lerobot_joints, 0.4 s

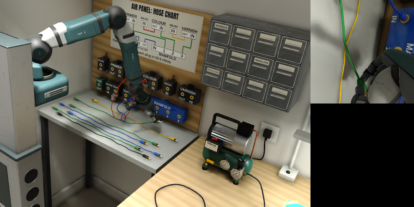R joints 28 63 103 -23 -76, 546 -293 61, 5 -69 -72, 82 44 -36, 3, tips 18 34 107, 18 58 108, 7 44 65. Torso joints 770. Camera -746 -1068 897, 77 47 -43, 56 -82 10
{"j1.pos": 28.1, "j2.pos": 62.7, "j3.pos": 102.9, "j4.pos": -23.0, "j5.pos": -76.2, "grip.pos": 3, "thumb_x.pos": 17.6, "thumb_y.pos": 33.5, "thumb_z.pos": 106.6, "index_x.pos": 18.3, "index_y.pos": 57.8, "index_z.pos": 108.3, "middle_x.pos": 6.5, "middle_y.pos": 44.3, "middle_z.pos": 64.5, "t1.pos": 769.6}

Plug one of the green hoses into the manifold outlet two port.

{"j1.pos": 27.0, "j2.pos": 61.8, "j3.pos": 100.2, "j4.pos": -13.5, "j5.pos": -98.6, "grip.pos": 0, "thumb_x.pos": 17.8, "thumb_y.pos": 37.1, "thumb_z.pos": 105.3, "index_x.pos": 19.3, "index_y.pos": 53.8, "index_z.pos": 106.3, "middle_x.pos": 6.5, "middle_y.pos": 44.1, "middle_z.pos": 64.5, "t1.pos": 769.6}
